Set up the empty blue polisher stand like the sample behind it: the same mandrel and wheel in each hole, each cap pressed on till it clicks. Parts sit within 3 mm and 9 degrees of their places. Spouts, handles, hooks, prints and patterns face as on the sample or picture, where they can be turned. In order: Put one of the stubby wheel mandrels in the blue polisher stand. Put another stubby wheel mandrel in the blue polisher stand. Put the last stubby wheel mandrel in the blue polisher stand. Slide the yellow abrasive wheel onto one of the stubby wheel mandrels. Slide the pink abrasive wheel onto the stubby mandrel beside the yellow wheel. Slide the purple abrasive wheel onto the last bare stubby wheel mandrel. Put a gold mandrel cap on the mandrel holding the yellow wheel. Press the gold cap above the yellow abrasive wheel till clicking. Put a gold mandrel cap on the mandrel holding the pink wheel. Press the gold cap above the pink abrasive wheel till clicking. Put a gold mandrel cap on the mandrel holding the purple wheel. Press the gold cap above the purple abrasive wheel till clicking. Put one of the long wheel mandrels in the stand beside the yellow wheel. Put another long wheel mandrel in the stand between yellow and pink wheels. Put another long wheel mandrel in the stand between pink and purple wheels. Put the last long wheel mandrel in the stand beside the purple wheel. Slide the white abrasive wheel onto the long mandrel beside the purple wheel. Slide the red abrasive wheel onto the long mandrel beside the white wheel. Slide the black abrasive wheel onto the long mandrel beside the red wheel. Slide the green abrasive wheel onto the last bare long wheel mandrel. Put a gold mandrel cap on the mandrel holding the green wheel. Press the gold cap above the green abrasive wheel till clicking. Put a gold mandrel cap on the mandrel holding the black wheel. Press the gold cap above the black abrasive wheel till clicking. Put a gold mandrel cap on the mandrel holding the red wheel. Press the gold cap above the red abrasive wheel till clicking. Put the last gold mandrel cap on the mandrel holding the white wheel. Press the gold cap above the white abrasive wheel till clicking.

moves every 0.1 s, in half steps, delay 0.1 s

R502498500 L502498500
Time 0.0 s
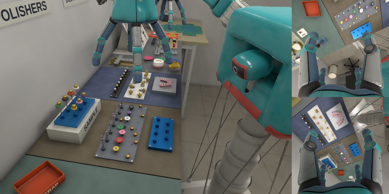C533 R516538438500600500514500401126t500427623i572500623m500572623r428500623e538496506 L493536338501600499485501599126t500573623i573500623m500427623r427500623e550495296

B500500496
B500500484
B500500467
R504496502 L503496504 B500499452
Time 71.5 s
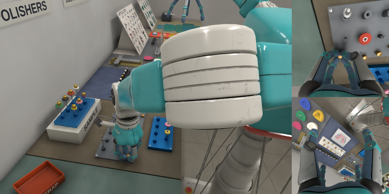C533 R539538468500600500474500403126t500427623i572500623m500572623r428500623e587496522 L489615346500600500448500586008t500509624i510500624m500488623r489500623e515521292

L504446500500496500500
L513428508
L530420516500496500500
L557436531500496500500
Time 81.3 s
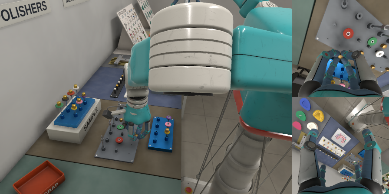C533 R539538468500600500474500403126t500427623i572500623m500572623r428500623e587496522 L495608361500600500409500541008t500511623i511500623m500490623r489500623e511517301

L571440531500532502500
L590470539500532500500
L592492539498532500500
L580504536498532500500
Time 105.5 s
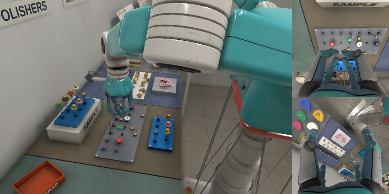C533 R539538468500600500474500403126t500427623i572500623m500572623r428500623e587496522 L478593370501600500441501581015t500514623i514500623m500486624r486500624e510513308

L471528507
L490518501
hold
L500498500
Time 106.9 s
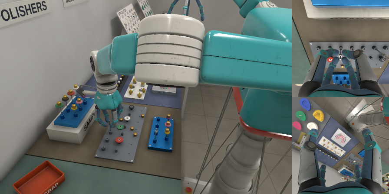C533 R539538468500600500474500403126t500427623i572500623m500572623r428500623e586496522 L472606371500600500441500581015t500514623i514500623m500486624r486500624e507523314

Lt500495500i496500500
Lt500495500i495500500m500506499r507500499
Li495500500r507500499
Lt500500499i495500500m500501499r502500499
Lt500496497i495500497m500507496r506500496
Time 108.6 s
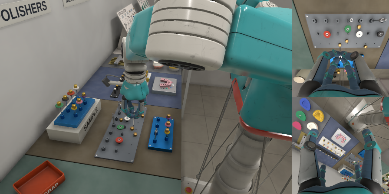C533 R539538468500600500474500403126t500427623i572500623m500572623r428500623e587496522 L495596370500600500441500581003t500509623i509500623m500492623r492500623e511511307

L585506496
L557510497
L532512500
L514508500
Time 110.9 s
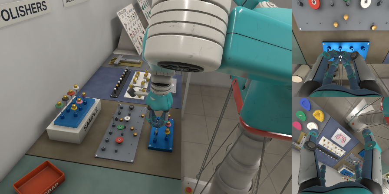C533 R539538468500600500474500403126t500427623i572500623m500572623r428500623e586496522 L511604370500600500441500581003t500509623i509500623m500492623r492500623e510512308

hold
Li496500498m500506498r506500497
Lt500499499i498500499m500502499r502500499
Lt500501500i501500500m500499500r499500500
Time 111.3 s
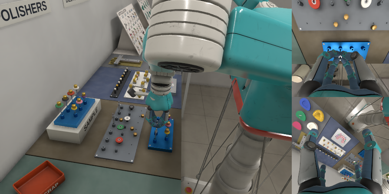C533 R539538468500600500474500403126t500427623i572500623m500572623r428500623e586496522 L511604370500600500441500581004t500509623i509500623m500491624r492500624e510512308

L500500500t500502500i502500500m500498500r498500500
Lt500503500i503500500m500497500r497500500
Lt500505500i504500500m500496500r496500500
Lt500504500m500496500r495500500
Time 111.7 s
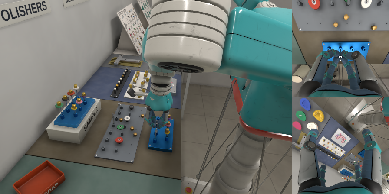C533 R539538468500600500474500403126t500427623i572500623m500572623r428500623e586496522 L511605370500600500441500581009t500511623i511500623m500489624r489500624e510513308

Lt500502500i502500500
Lr498500500
L502494500
L502488500
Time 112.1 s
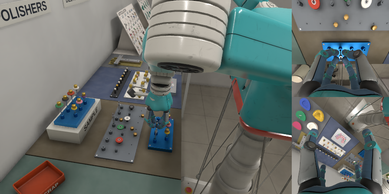C533 R539538468500600500474500403126t500427623i572500623m500572623r428500623e586496522 L511605370500600500441500581015t500514623i514500623m500486624r486500624e510513308

L502476498
L502464498
L494452503m500500499
L481446506
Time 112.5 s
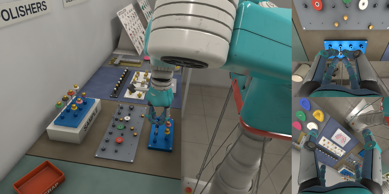C533 R539538468500600500474500403126t500427623i572500623m500572623r428500623e586496522 L511599370500600500441500581015t500514623i514500623m500486624r486500624e511510307

L454454513
L429468522
L414482526
L408492525e486514535
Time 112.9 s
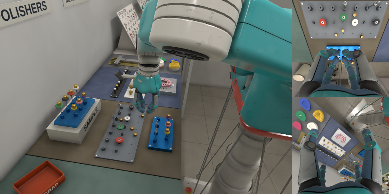C533 R540538468500600500474500403126t500427623i572500623m500572623r428500623e586496522 L499591373500600500441500581015t500514623i514500623m500486623r486500624e512508307

L408500525
L410504526
L427518521
L446530516
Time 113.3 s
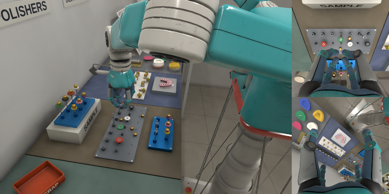C533 R539538468500600500474500403126t500427623i572500623m500572623r428500623e587496522 L479592379500600499441501581015t500514623i514500623m500486623r486500624e509512316

L469532508
L488524503
L498512500
hold
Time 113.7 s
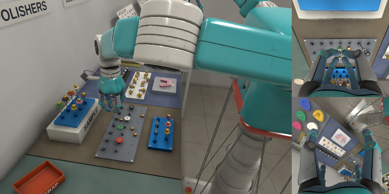C533 R539538468500600500474500403126t500427623i572500623m500572623r428500623e587496522 L473598381500600499441501581015t500514623i514500623m500486623r486500624e506519321

hold
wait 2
L500512500
L500526498
L502530498
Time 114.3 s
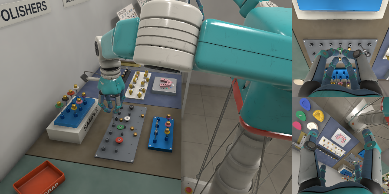C533 R540538468500600500474500403126t500427623i572500623m500572623r428500623e587496522 L473600381500600500441500581015t500514623i514500623m500486623r486500624e506520321

L502524500
L502516500
L502508500t500495499i497500500m500504500r505500499
Li496500500r506500499
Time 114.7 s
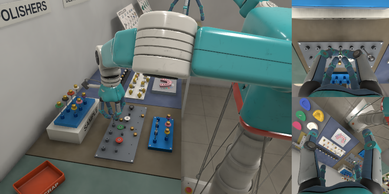C533 R539538468500600500474500403126t500427623i572500623m500572623r428500623e587496522 L473606380500600500441500581015t500514623i514500623m500486623r486500624e506523322

Lt500495500m500505500r506500500
Lt500496500i495500500m500505500r505500500
Lt500496500i496500500m500505500r505500500
Lt500501500i497500500m500501500r501500500
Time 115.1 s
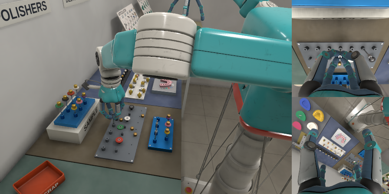C533 R539538468500600500474500403126t500427623i572500623m500572623r428500623e587496522 L473606381500600500441500581005t500509623i510500623m500490624r491500624e506523322

Lt500497498i495500497m500506497r506500497
Lt500493496i490500494m500511493r511500493
L500492498
L502484498
L502474500m500509495
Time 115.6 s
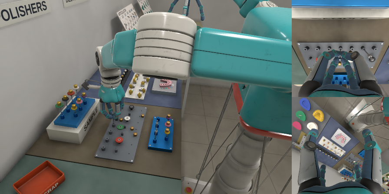C533 R539538468500600500474500403126t500427623i572500623m500572623r428500623e587496522 L473606380500600500441500581003t500508623i509500623m500491623r492500623e506523322

L506468501
L520462498
L543460497
L573470499e511462479
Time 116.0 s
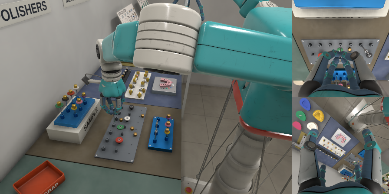C533 R539538468500600500474500403126t500427623i572500623m500572623r428500623e587496522 L475600380500600499441500581003t500508623i509500623m500491623r492500623e506519320

L597484497e513462477
L609494495e512466481
L609498495
L599502496
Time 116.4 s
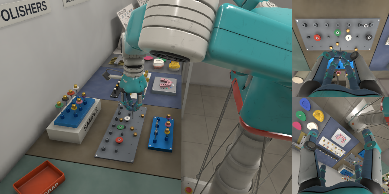C533 R540538468500600500474500403126t500427623i572500623m500572623r428500623e587496522 L493596380500600500441500581003t500508623i509500623m500491623r492500623e509511316

L583506496
L557510499
L532512498
L514508500
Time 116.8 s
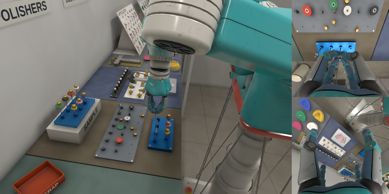C533 R540538468500600500474500403126t500427623i572500623m500572623r428500623e586496522 L511598379499600500441500581003t500508623i509500623m500491623r492500623e510509316

L506502501
hold
hold
hold
L500500498
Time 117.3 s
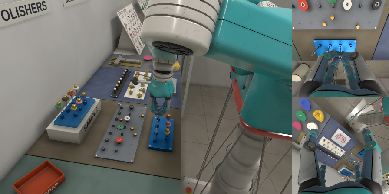C533 R539538468500600500474500403126t500427623i572500623m500572623r428500623e586496522 L513599379500600500441500581003t500508623i509500623m500491623r492500623e510509316

L500504500
L500506500
L500506500
L500506500
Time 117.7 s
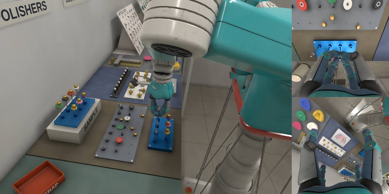C533 R539538468500600500474500403126t500427623i572500623m500572623r428500623e587496522 L512600379500600500441500581003t500508623i509500623m500491623r492500623e509510316

L502506500i491501494r509501495
L502506498
L502506498
L502506498
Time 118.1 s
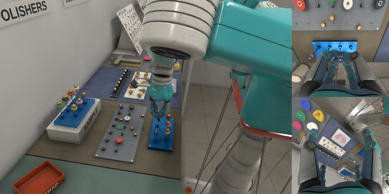C533 R539538468500600500474500403126t500427623i572500623m500572623r428500623e587496522 L512602379500600500441500581003t500508623i509500622m500491623r492500623e509511317

L502506498
L502506500
L502502500
hold
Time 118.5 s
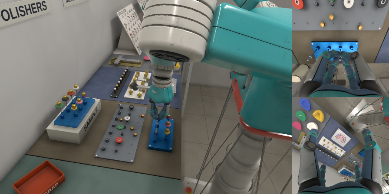C533 R539538468500600500474500403126t500427623i572500623m500572623r428500623e587496522 L512604379500600500441500581003t500508623i509500622m500491623r492500623e508513317

hold
Lt500497498i495501498m500505498r505501498
L502498500t500501500i499500500m500501500r501500500
Lt500502500i502500500m500499500r498500500
Lt500503500i503500500m500497500r497500500
Lt500503499i504500499m500496499r496500499
Lt500503500
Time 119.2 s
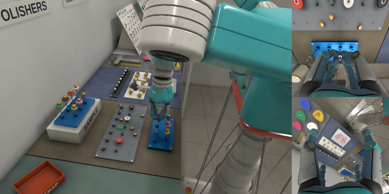C533 R539538468500600500474500403126t500427623i572500623m500572623r428500623e587496522 L513604379500600500441500581008t500511623i511500623m500489623r490500623e508513317

Lt500503500i501500500m500497500r496500500
L500496498i501500501
L500490498
L502478500
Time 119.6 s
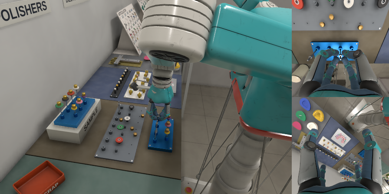C533 R539538468500600500474500403126t500427623i572500623m500572623r428500623e587496522 L512604379500600500441500581014t500514623i514500623m500486623r486500623e508513317

L502464500
L493456505
L480450512
L457460523e503486510
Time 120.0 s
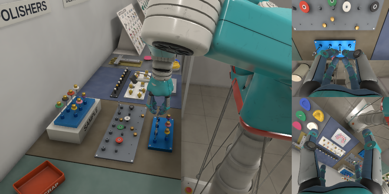C533 R540538468500600500474500403126t500427623i572500623m500572623r428500623e587496522 L511596380500600500441500581014t500514623i514500623m500486623r486500623e510509316

L433474536e496500530
L420486545e491514541
L416494548
L416498546
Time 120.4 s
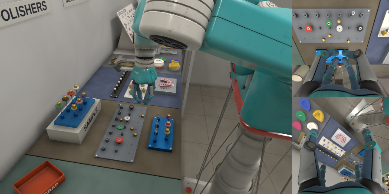C533 R539538468500600500474500403126t500427623i572500623m500572623r428500623e587496522 L496592388500600499441501581014t500514623i514500623m500486623r486500623e509509321

L418502545
L429510540
L444524532
L466526518
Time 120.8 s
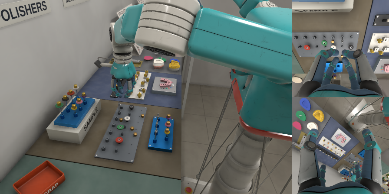C533 R539538468500600500474500403126t500427623i572500623m500572623r428500623e587496522 L479594397501600499441501581014t500514623i514500623m500486623r486500623e507516333

L485524508
L496514502
hold
hold
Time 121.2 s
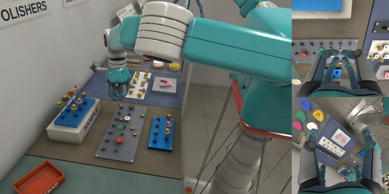C533 R539538468500600500474500403126t500427623i572500623m500572623r428500623e587496522 L476599399500600499441501581014t500514623i514500623m500486623r486500623e506522337

hold
hold
L500510500
L500524500
L502530498
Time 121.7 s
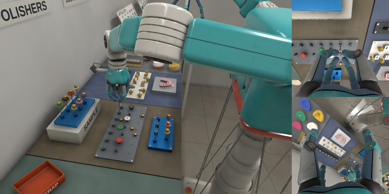C533 R540538468500600500474500403126t500427623i572500623m500572623r428500623e587496522 L476601399500600499441500581014t500514623i514500623m500486623r486500623e506522337

L502526498
L502518498
L500508500t500497500i496500500m500504500r504500500
Lt500496500i495500500m500505500r505500500
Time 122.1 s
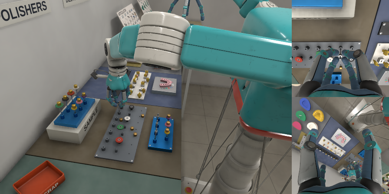C533 R539538468500600500474500403126t500427623i572500623m500572623r428500623e587496522 L476606399500600500441500581014t500514623i514500623m500486623r486500623e506526338

Lt500496500r505500500
L502496498t500496501i495500500m500505500r506500500
Lt500496500i495500500m500505500r506500500
Lt500498500i498500500m500502500r502500499
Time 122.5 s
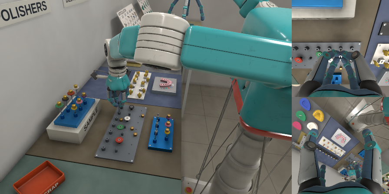C533 R539538468500600500474500403126t500427623i572500623m500572623r428500623e587496522 L476606399500600500441500581006t500510624i509500624m500491624r490500624e506526338

Lt500497497i494500496m500506496r507500496
Lt500493495i489500492m500511492r511500492
L502492500i489500493m500511493r511500493
L502484500t500494497i490500495m500509495r510500494
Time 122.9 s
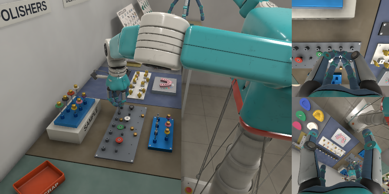C533 R539538468500600500474500403126t500427623i572500623m500572623r428500623e587496522 L476606399500600500441500581003t500509623i508500623m500492623r492500623e506526338

L502474500i491500495
L506468499
L521462494
L542460489
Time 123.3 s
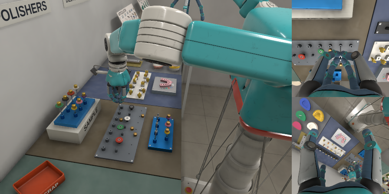C533 R539538468500600500474500403126t500427623i572500623m500572623r428500623e587496522 L477601399500600500441500581003t500509623i508500623m500492623r492500623e506523337

L571470480e506452464
L594484473
L604494470
L604498472
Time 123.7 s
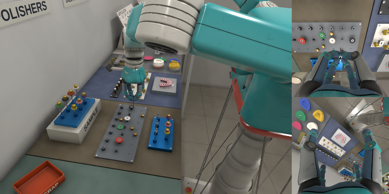C533 R540538468500600500474500403126t500427623i572500623m500572623r428500623e587496522 L493596394499600500441500581003t500509623i508500623m500492623r492500623e507514330

L594502473
L581506477
L556512485
L531512492
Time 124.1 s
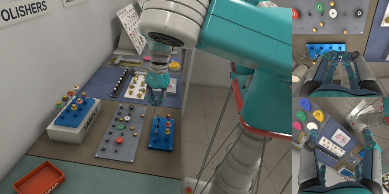C533 R540538468500600500474500403126t500427623i572500623m500572623r428500623e586496522 L511597389499600500441500581003t500509623i508500623m500492623r492500623e509509325

L513508495
L504502498
hold
hold
hold
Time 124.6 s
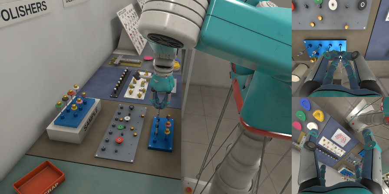C533 R539538468500600500474500403126t500427623i572500623m500572623r428500623e587496522 L514599388500600500441500581003t500509623i508500623m500492623r492500623e508510325

L502500500
L502504500
L500506500
L500506500
L500506498
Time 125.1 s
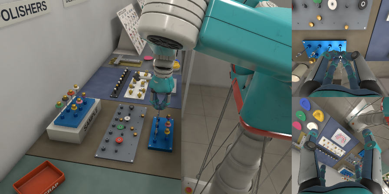C533 R539538468500600500474500403126t500427623i572500623m500572623r428500623e587496522 L514600389500600500441500581003t500509623i508500623m500492623r492500623e508511326

L502506498
L502506500
L502506500
L500506500
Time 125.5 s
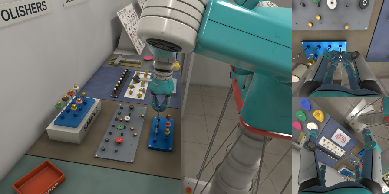C533 R539538468500600500474500403126t500427623i572500623m500572623r428500623e587496522 L514602389500600500441500581003t500509623i508500623m500492623r492500623e508512326

L502508500
L502506500
hold
hold
